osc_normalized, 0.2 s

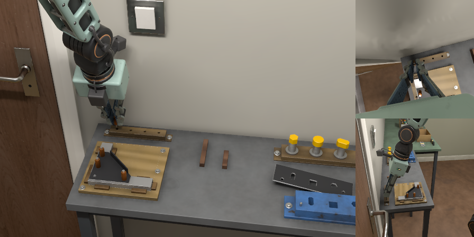R 538 270 58, 27 24 -93, 65 -76 0, 9. Camera 38 -542 829, 49 59 -64, 76 -65 -2

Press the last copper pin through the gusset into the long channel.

[-0.079, -0.065, 0.167, 0.000, 0.000, 0.000, 1.00]
